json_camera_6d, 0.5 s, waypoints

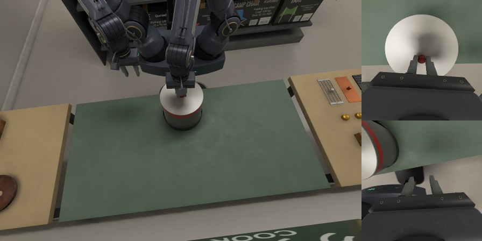R -217 -211 751, 4 39 92, -100 2 3, 41. L 3 -118 740, 4 40 92, -100 2 3, 21. Base. Camera 831, -4 -40 -92
{"right": {"position": [-0.217, -0.211, 0.751], "rotation": [0.010, 0.920, -0.393, -0.999, 0.025, 0.033], "gripper": 0.041}, "left": {"position": [0.003, -0.118, 0.740], "rotation": [0.006, 0.917, -0.399, -0.999, 0.021, 0.034], "gripper": 0.021}, "base": [0.000, 0.000, 0.000]}

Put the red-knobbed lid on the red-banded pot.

{"right": {"position": [-0.217, -0.211, 0.751], "rotation": [0.010, 0.920, -0.392, -0.999, 0.025, 0.034], "gripper": 0.041}, "left": {"position": [0.003, -0.118, 0.740], "rotation": [0.006, 0.917, -0.399, -0.999, 0.021, 0.034], "gripper": 0.040}, "base": [0.000, 0.000, 0.000]}
